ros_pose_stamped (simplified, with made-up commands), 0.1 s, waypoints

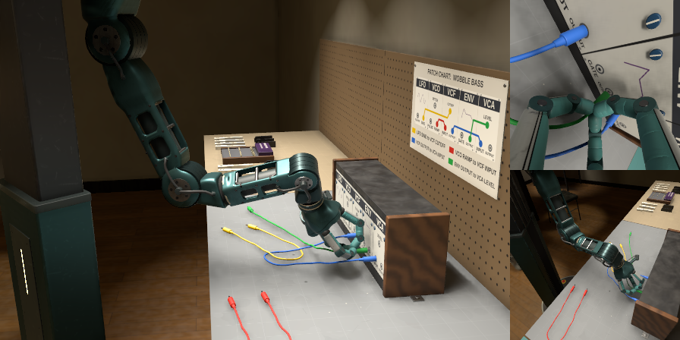R 445 -356 51, 48 -48 -73, -14 -87 48, 1, tips 0 -10 137, 5 3 134, -9 5 137. Base. Camera -482 -1096 576, 62 73 -27, 76 -65 -2
pose: {position: {x: 0.4452, y: -0.3561, z: 0.0507}, orientation: {x: 0.931, y: -0.005, z: 0.258, w: 0.258}}
gripper: {position: 0.0012}
thumb: {thumb_x: 0.0000, thumb_y: -0.0101, thumb_z: 0.1369}
index: {index_x: 0.0051, index_y: 0.0029, index_z: 0.1339}
middle: {middle_x: -0.0093, middle_y: 0.0054, middle_z: 0.1372}
base: {forward: 0.0000, left: 0.0000, turn_left: 0.000}

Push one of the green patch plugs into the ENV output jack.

pose: {position: {x: 0.4520, y: -0.3610, z: 0.0519}, orientation: {x: 0.931, y: -0.009, z: 0.256, w: 0.259}}
gripper: {position: 0.0000}
thumb: {thumb_x: 0.0000, thumb_y: -0.0016, thumb_z: 0.1315}
index: {index_x: -0.0008, index_y: -0.0005, index_z: 0.1296}
middle: {middle_x: 0.0012, middle_y: -0.0011, middle_z: 0.1287}
base: {forward: -0.0005, left: 0.0000, turn_left: 0.000}
